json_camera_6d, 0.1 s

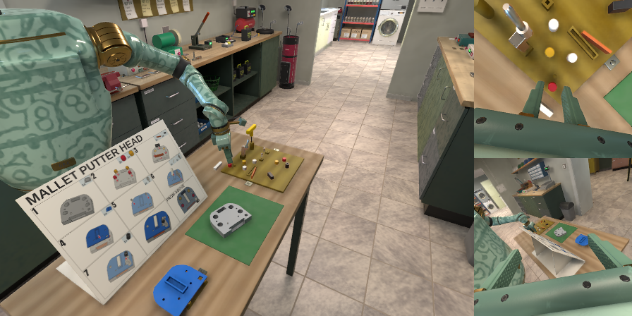R -587 11 340, 87 -3 50, 41 62 -68, 110. L -29 -2 1042, 22 80 55, 3 56 -83, 30. Base. Camera 622, -1 -83 -56
{"right": {"position": [-0.587, 0.011, 0.340], "rotation": [0.285, -0.788, -0.546, 0.406, 0.615, -0.676], "gripper": 0.110}, "left": {"position": [-0.029, -0.002, 1.042], "rotation": [0.974, -0.201, -0.101, 0.030, 0.560, -0.828], "gripper": 0.030}, "base": [0.000, 0.000, 0.000]}

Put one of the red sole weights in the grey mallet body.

{"right": {"position": [-0.587, 0.011, 0.340], "rotation": [0.285, -0.788, -0.546, 0.406, 0.615, -0.676], "gripper": 0.110}, "left": {"position": [-0.029, 0.009, 1.047], "rotation": [0.974, -0.201, -0.101, 0.030, 0.560, -0.828], "gripper": 0.030}, "base": [0.000, 0.000, 0.000]}
